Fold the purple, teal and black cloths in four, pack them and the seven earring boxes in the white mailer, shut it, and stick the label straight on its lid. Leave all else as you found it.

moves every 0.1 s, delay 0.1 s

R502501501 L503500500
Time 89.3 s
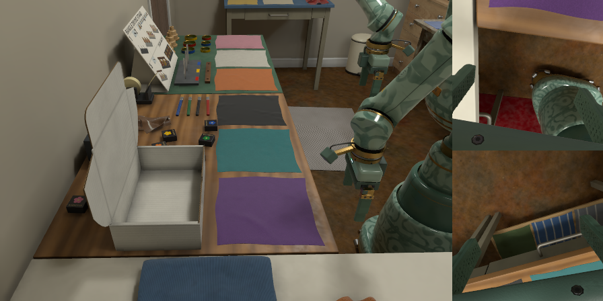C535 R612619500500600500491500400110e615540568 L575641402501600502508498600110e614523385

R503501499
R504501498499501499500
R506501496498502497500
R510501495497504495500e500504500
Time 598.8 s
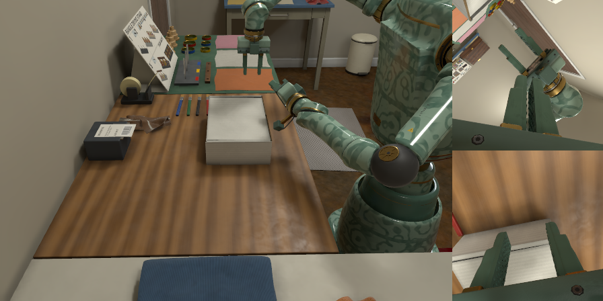C535 R526625553500600500600500501041e579546597 L535616510456496590453416474005e588610395

L451509452481481516500
L455507450481481514500
L462505453483483511500
L470503458485485508500
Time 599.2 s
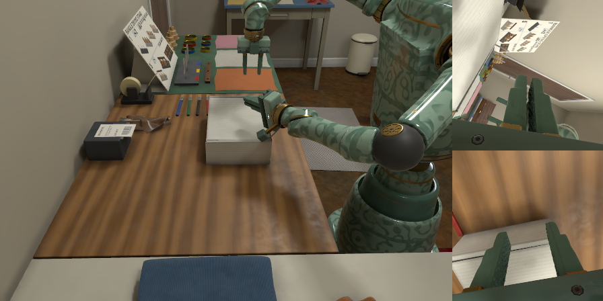C535 R526625553500600500600500501041e579546597 L514620490432505573481402490005e584595389

L479501467488488505500e498481495
L486500477492492503500e498486498
L493500489496496502500
hold
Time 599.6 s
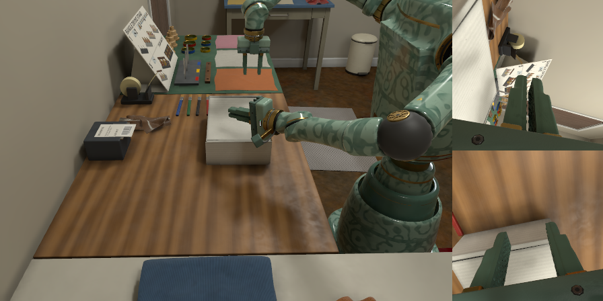C535 R526625553500600500600500501041e579546597 L503621475420510559491401505005e584587387

hold
hold
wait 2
L501498501
hold
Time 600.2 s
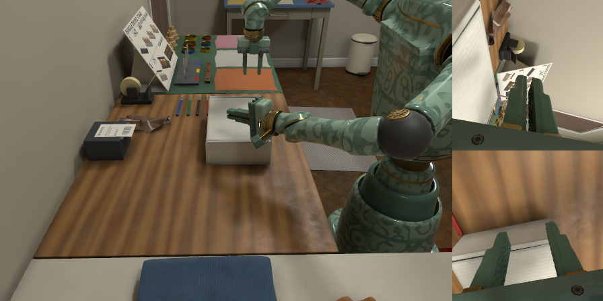C535 R526625553500600500600500501041e579546597 L502621474419511557491401506005e583587387

hold
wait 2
B502500500
B504500500
B506500500
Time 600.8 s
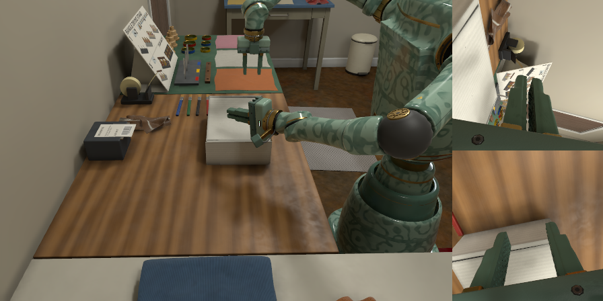C535 R525625553500600500600500501041e578546597 L502621474419510557491401506005e583587387

B508501500
B510501500
B512501499
B514501499
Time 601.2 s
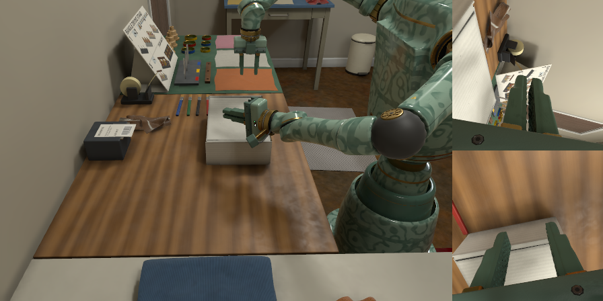C535 R522625553500600500600500501041e575546597 L499621474419510557491401506005e580587387

B515501500
B516500500
B518501499
B520501499
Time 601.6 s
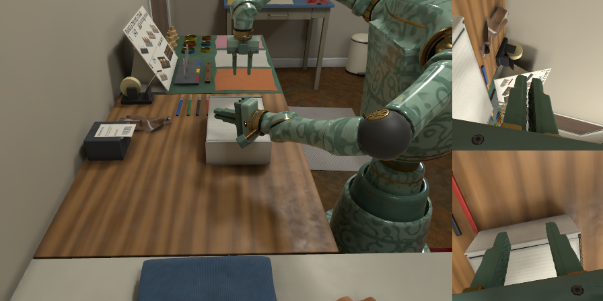C535 R515625553500600500600500501041e568546596 L492621474419510558491401506005e573587387

B521501500
B522501500
B522502499
B523502499
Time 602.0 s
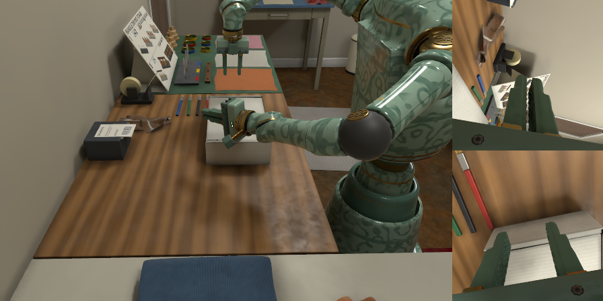C535 R507625553500600500600500501041e559546596 L484621474419511558491401506005e564587386

B523501499
B524501499
B524501500
B524501500
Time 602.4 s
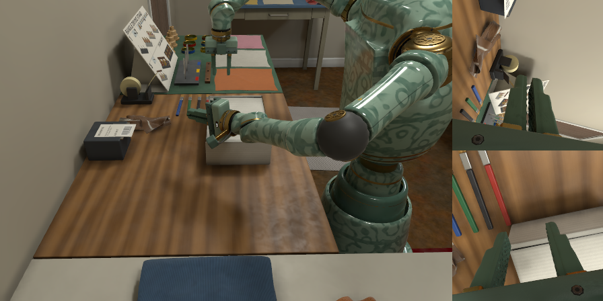C535 R496625553500600500600500501041e549546596 L473621474419511558491401506005e553587386

B523501499
B522502499
B522502499
B522501500
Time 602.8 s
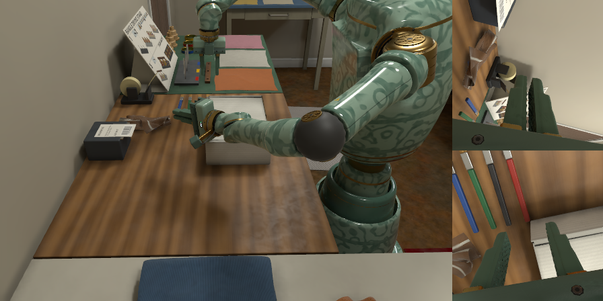C535 R486625552500600500600500500041e539546596 L462621474419511558491401506005e543587386

B520501500
B518501499
B517501499
B516501500
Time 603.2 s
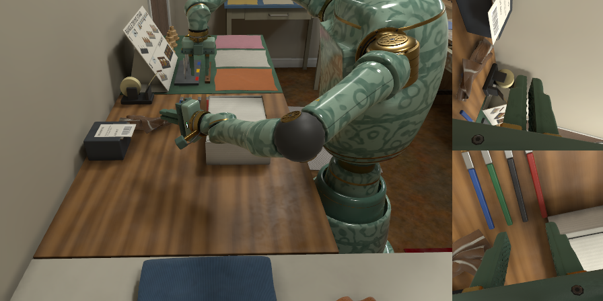C535 R477625552500600500600500500041e531546595 L453621474419511558491401506005e533587385

B515501500
B513501500
B510501500
B508500499
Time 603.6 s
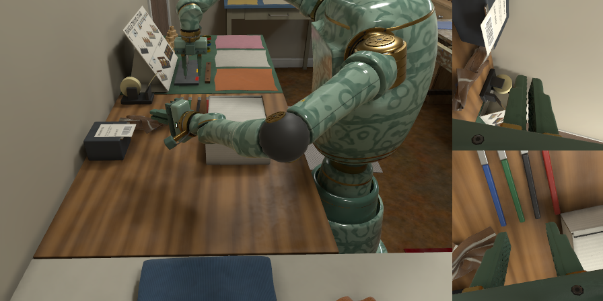C535 R471625552500600500600500500041e524546595 L447621473419511558491401506005e527587385

B507500499
B505500500
hold
hold
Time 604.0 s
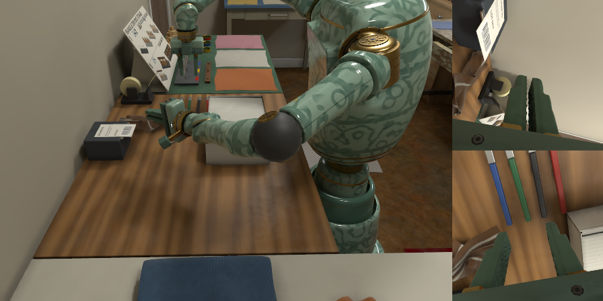C535 R468625552500600500600500500041e521546595 L443621474420511558491401506005e524587385

hold
hold
hold
L500504500500500500504
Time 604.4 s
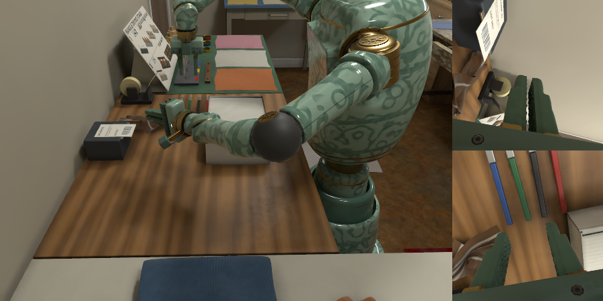C535 R468625552500600500600500500041e521546595 L444621474420511558491401506005e524587385

L499509500500500500507
L497514501
L496518501500499500504
L494520501
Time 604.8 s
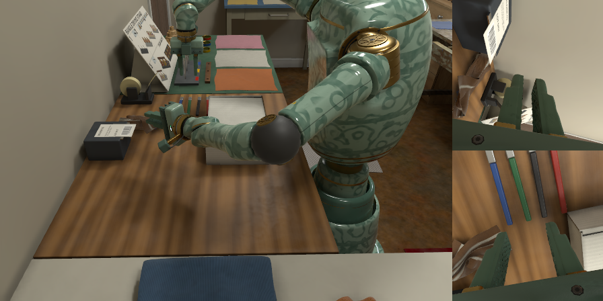C535 R468625552500600500600500500041e521546595 L443625474420511558491401506012e523590387

L493520502500500500504
L491518504
L490517506500500500503
L489516507
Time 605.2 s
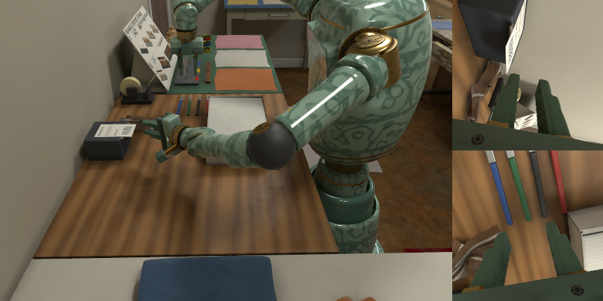C535 R468625552500600500600500500041e521546595 L439633475419511558491401506020e522596391

L489514507
L490511506
L493508504
L497503502
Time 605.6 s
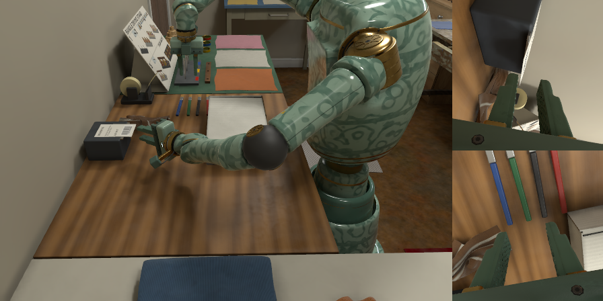C535 R468625552500600500600500500041e521546595 L434640478419510558491401506023e520601397

hold
hold
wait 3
L500499499
hold
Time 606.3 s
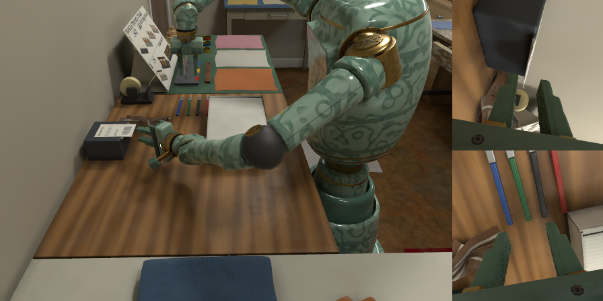C535 R468625552500600500600500500041e521546595 L433641479419511558491401506023e520601398

hold
hold
L496500504
L491501508
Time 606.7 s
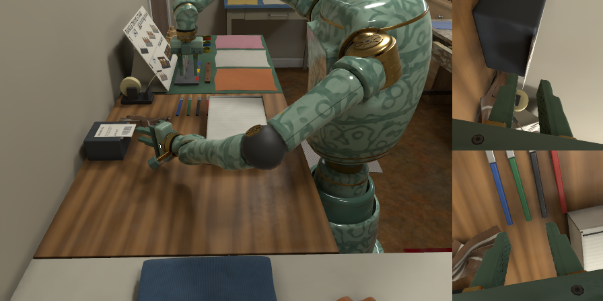C535 R468625552500600500600500500041e521546595 L433641478419511558491401506023e520601398

L490501509
L491501508
L490501508
L490501508500500500497
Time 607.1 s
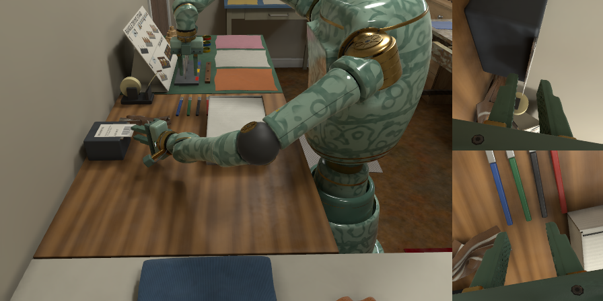C535 R468625552500600500600500500041e521546595 L428642482419510558491401506023e518602403

L490501509
L491501508
L495500504
L499500501
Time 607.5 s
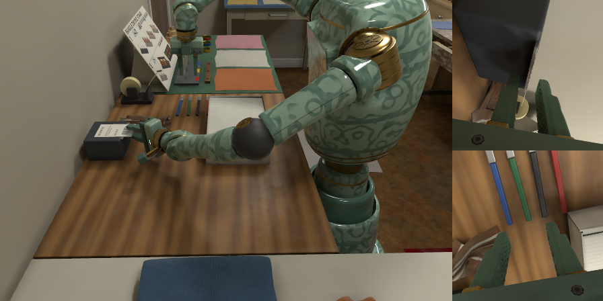C535 R468625552500600500600500500041e521546595 L424642486419510558491401506020e516603410

hold
hold
L501499500500500500494
hold
L500499500500500500495
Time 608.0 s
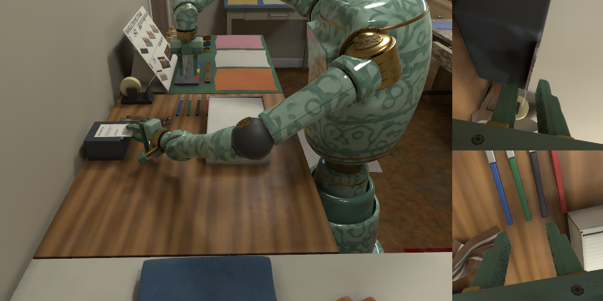C535 R468625552500600500600500500041e521546595 L424643486419511558491401506020e515603410

hold
L501500500500500500497
hold
L501501500499500500497
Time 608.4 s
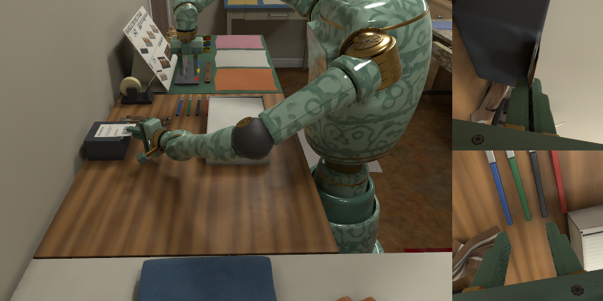C535 R468625552500600500600500500041e521546595 L424642486419510558491401506002e515603410

hold
hold
hold
L501499500
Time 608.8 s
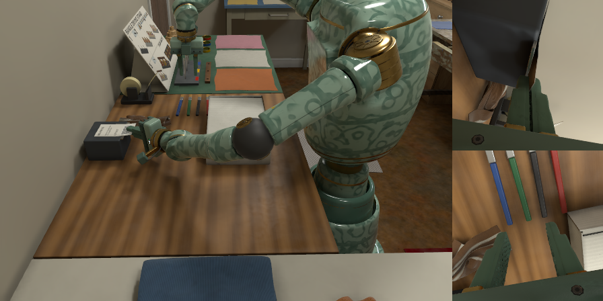C535 R468625552500600500600500500041e521546595 L424642486419509558492400505000e516604410

L501496500
L500493499
L500492499
L501492500500500500500
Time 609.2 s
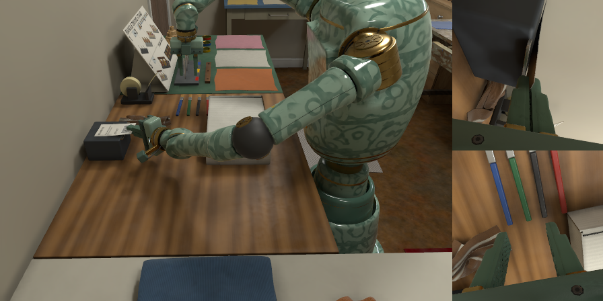C535 R468625552500600500600500500041e521546595 L424640486419510558492401506000e515602409

L500493500
L500492500
L501492500
L501495500
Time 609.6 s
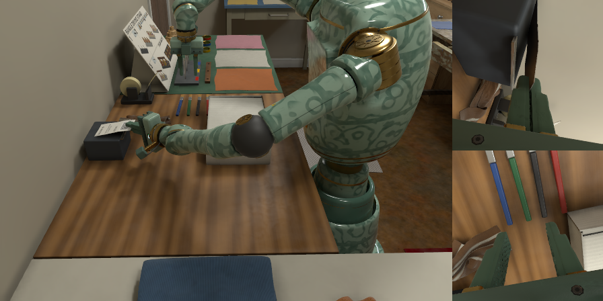C535 R468625552500600500600500500041e521546595 L424637486419511558491401506000e515600408

hold
hold
L501495500
L501491500
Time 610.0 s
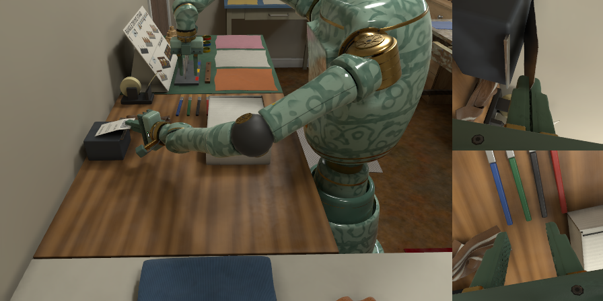C535 R468625552500600500600500500041e521546595 L424636486419511558491401506000e515600407

L502486500
L504483500
L506482500
L508482500
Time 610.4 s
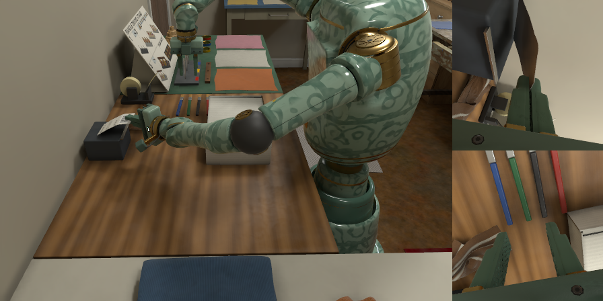C535 R468625552500600500600500500041e521546595 L425631486419511558491401506000e514596405

L510484500
L512485500
L514487500
L515489500
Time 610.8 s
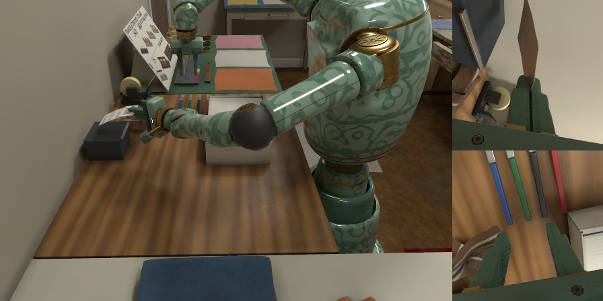C535 R468625552500600500600500500041e521546595 L429624486419511558491401506000e514590401

L513491501
L509494500
L504496500
L502498500
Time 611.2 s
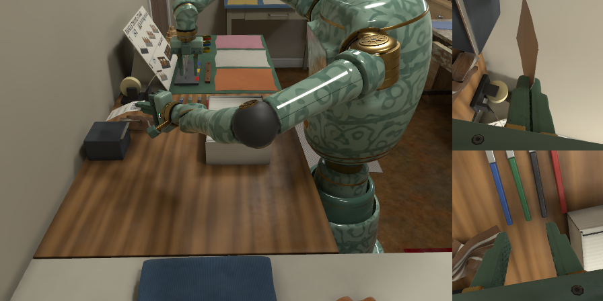C535 R468625552500600500600500500041e521546595 L434620486419511558491401506000e515587398

hold
hold
B499500500
B492499500
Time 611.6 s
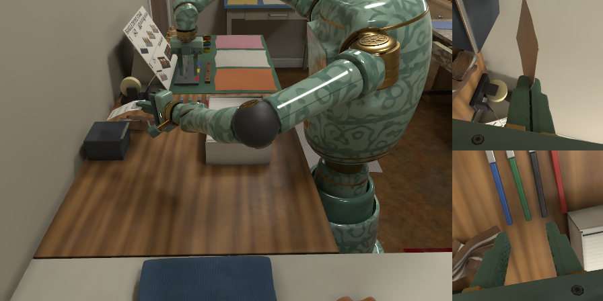C535 R468625552500600500600500500041e521546595 L435620486419511558491401506000e515587397

B479497501
B464496501
B452494502
B446493502
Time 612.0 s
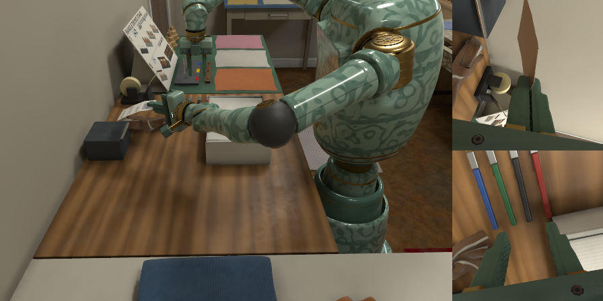C535 R479625553500600500600500500041e530546596 L446620486419511558491401506000e524587398

B445493501
B447494501
B455495501
B466496501
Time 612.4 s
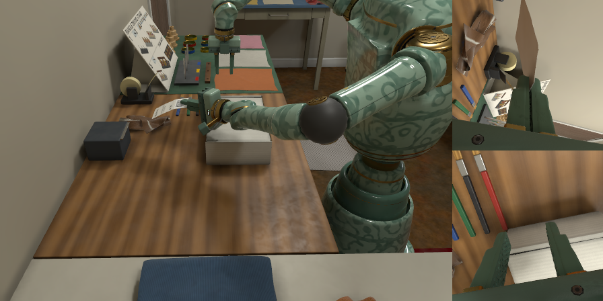C535 R503625555500600500600500501041e553546598 L470620488419510557492401506000e549587400

L498501500 B479497501
hold
hold
hold
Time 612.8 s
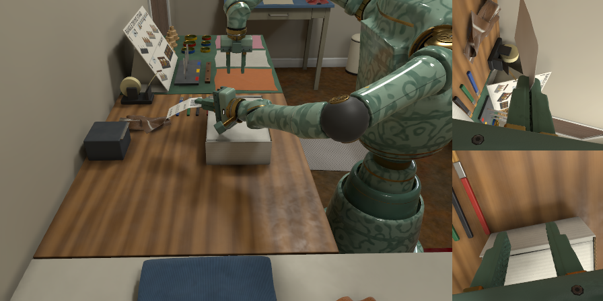C535 R510625556500600500600500501041e563546599 L478620489419510557492401506000e559587401

hold
hold
R500499496500500500497 L506499502
R498500491 L511499503501500499500
